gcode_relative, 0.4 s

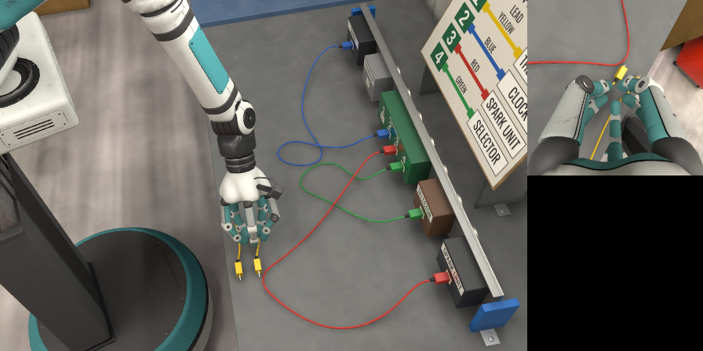R 397 -387 54, -15 -53 -84, -84 51 -17, 25, tips 0 -20 147, 19 -6 147, 12 17 147, -12 17 147, -19 -6 147. Base. Camera 231 -938 1016, 21 56 -80, 90 -43 -7

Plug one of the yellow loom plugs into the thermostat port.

G91 G1 X-8.8 Y-30.1 Z-23.9 A0.0 B0.0 C-0.3 S24.9
